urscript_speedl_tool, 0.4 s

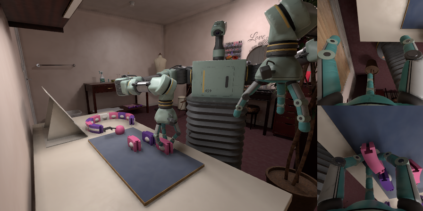R 26 300 621, 0 100 0, -95 0 30, 31, tips 0 -22 145, 24 14 146, -19 8 144. L 299 124 399, 0 100 0, -94 0 35, 142, tips 0 82 147, 71 -41 147, -71 -41 147. Base. Camera 356, 0 22 97, 100 2 0

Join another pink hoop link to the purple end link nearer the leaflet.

speedl(in_tool([-0.004, 0.014, -0.122, 0.00, 0.00, 0.04]), a=5) # right
rq_move(228) # right
set_thumb([0.000, -0.003, 0.002]) # right
set_index([0.004, -0.001, 0.003]) # right
set_middle([-0.004, 0.004, 0.004]) # right
speedl(in_tool([0.000, 0.000, 0.000, 0.00, 0.00, 0.00]), a=5) # left
rq_move(0) # left
set_thumb([0.000, 0.000, 0.000]) # left
set_index([0.000, 0.000, 0.000]) # left
set_middle([0.000, 0.000, 0.000]) # left
set_base([0.000, 0.000, 0.000])
